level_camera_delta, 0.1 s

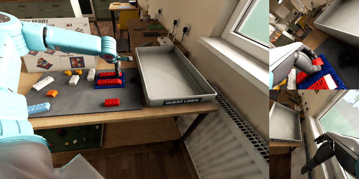R 284 77 132, 0 100 0, 56 0 83, 96, tips 15 -12 123, 21 106 124, 4 106 125. L -96 385 519, 1 100 1, 8 1 -100, 26, tips 15 -25 124, 21 -66 125, 4 -66 125. Base. Camera 427, 0 71 70, 100 0 0

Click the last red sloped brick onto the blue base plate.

R500500500 L500506500500500500485t502476492i499516495m500509496 B500500500
